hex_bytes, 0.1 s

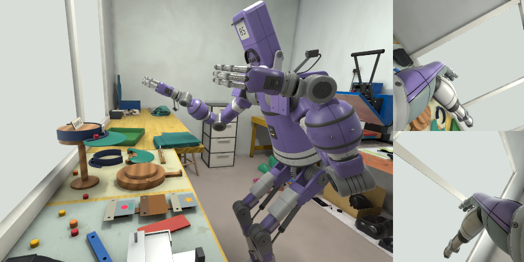R -272 30 1228, -82 -28 49, -41 -31 -86, 96, tips 15 -12 123, 21 106 124, 4 106 125, -13 107 122. L 101 -36 596, -64 -15 75, 76 -4 65, 96, tips 15 12 123, 21 -106 124, 4 -106 125, -13 -107 122. Base. Camera 379, 1 24 97, 100 -4 0

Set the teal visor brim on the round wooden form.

A7E83F83F8B1AB788D000800800800800800800800800800800800800800800800800800800000800800800800800800800800800800800800800800800
